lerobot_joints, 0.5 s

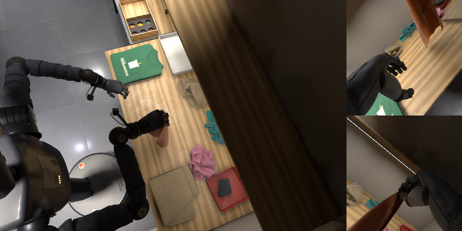R joints 63 7 -59 107 0 -90 57, 596 61 1273, 57 8 -82, 81 11 57, 0, tips 17 48 122, 23 58 127, 4 52 125, -12 48 122, -28 55 108. L joints -16 71 0 121 62 -44 6, 442 338 1033, 8 -4 -100, -90 42 -9, 50, tips 15 -14 124, 21 -79 125, 4 -79 125, -13 -79 122, -28 -81 110. Torso joints 857. Base. Camera 477 -191 2136, 18 27 -95, 92 -38 7
{"right_j1.pos": 63.0, "right_j2.pos": 6.8, "right_j3.pos": -59.2, "right_j4.pos": 107.1, "right_j5.pos": -0.2, "right_j6.pos": -90.5, "right_j7.pos": 56.7, "right_grip.pos": 0, "right_thumb_x.pos": 17.1, "right_thumb_y.pos": 47.5, "right_thumb_z.pos": 122.1, "right_index_x.pos": 22.8, "right_index_y.pos": 58.3, "right_index_z.pos": 127.0, "right_middle_x.pos": 3.8, "right_middle_y.pos": 52.5, "right_middle_z.pos": 125.3, "right_ring_x.pos": -12.3, "right_ring_y.pos": 47.8, "right_ring_z.pos": 122.0, "right_little_x.pos": -27.7, "right_little_y.pos": 55.2, "right_little_z.pos": 108.5, "left_j1.pos": -16.0, "left_j2.pos": 71.5, "left_j3.pos": 0.0, "left_j4.pos": 120.8, "left_j5.pos": 62.5, "left_j6.pos": -43.5, "left_j7.pos": 6.0, "left_grip.pos": 52, "left_thumb_x.pos": 15.3, "left_thumb_y.pos": -14.3, "left_thumb_z.pos": 124.1, "left_index_x.pos": 21.3, "left_index_y.pos": -79.0, "left_index_z.pos": 125.2, "left_middle_x.pos": 4.1, "left_middle_y.pos": -78.9, "left_middle_z.pos": 125.2, "left_ring_x.pos": -12.8, "left_ring_y.pos": -79.1, "left_ring_z.pos": 121.8, "left_little_x.pos": -27.8, "left_little_y.pos": -81.1, "left_little_z.pos": 109.6, "t1.pos": 857.3, "forward.pos": 0.0, "left.pos": 0.0, "turn_left.pos": 0.0}

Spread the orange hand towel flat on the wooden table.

{"right_j1.pos": 63.0, "right_j2.pos": 6.8, "right_j3.pos": -59.2, "right_j4.pos": 107.2, "right_j5.pos": -0.2, "right_j6.pos": -90.5, "right_j7.pos": 56.7, "right_grip.pos": 0, "right_thumb_x.pos": 16.7, "right_thumb_y.pos": 59.8, "right_thumb_z.pos": 116.8, "right_index_x.pos": 20.1, "right_index_y.pos": 42.6, "right_index_z.pos": 121.6, "right_middle_x.pos": 4.6, "right_middle_y.pos": 47.4, "right_middle_z.pos": 122.3, "right_ring_x.pos": -12.3, "right_ring_y.pos": 47.7, "right_ring_z.pos": 122.0, "right_little_x.pos": -27.8, "right_little_y.pos": 55.2, "right_little_z.pos": 108.4, "left_j1.pos": -19.9, "left_j2.pos": 65.3, "left_j3.pos": 3.8, "left_j4.pos": 123.5, "left_j5.pos": 57.2, "left_j6.pos": -41.8, "left_j7.pos": 13.8, "left_grip.pos": 53, "left_thumb_x.pos": 15.5, "left_thumb_y.pos": -14.0, "left_thumb_z.pos": 124.1, "left_index_x.pos": 21.2, "left_index_y.pos": -79.2, "left_index_z.pos": 125.2, "left_middle_x.pos": 4.1, "left_middle_y.pos": -79.9, "left_middle_z.pos": 125.2, "left_ring_x.pos": -12.8, "left_ring_y.pos": -79.7, "left_ring_z.pos": 121.8, "left_little_x.pos": -27.7, "left_little_y.pos": -81.3, "left_little_z.pos": 109.6, "t1.pos": 857.3, "forward.pos": 0.1, "left.pos": 0.0, "turn_left.pos": 0.0}
